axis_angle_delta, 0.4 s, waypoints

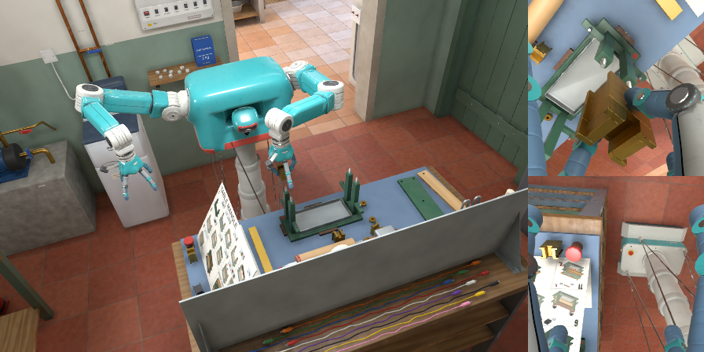R 323 -470 329, -1 1 -100, -77 64 1, 126, tips 0 -73 123, 72 0 123, 0 72 123, -72 0 123. L 492 31 358, 0 1 -100, 1 -100 -1, 22, tips 0 17 121, 83 0 119, 0 -18 122, -75 0 122. Base. Camera 1489 -261 1292, -72 16 -67, 29 95 -8

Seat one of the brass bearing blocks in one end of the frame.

right position: 0.5 0.4 0.0; rotation: -0.77 0.62 0.16 0.3; index: 0.0 0.0 0.0; ring: 0.0 0.0 0.0
left position: 0.6 0.5 -0.1; rotation: -0.63 0.51 0.59 0.3; gripper: 0.7; thumb: 0.0 -2.9 -2.2; index: 0.2 0.0 -0.2; middle: 0.0 4.1 -3.6; ring: 0.0 0.0 0.0
base: 0.1 0.3 0.5
